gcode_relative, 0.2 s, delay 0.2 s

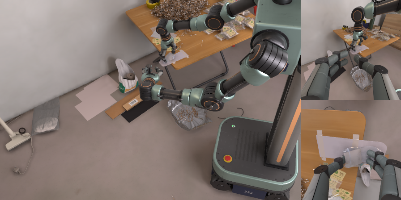R 587 -335 570, -10 -13 -99, 59 79 -16, 45, tips 0 -16 145, 12 46 146, -12 46 146. L 595 -41 725, 18 -94 -30, -98 -18 -1, 13, tips 0 16 145, 12 -15 146, -12 -14 147. Camera 146 1086 1853, 27 -61 -75, -95 -29 -10

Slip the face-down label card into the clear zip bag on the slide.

T1 G91 G1 X0.0 Y0.0 Z0.0 A0.0 B0.0 C0.0 S59.7
T1 M100 (thumb) 0.0 -2.4 0.2
T2 G91 G1 X0.0 Y0.0 Z0.0 A0.0 B0.0 C0.0 S13.0
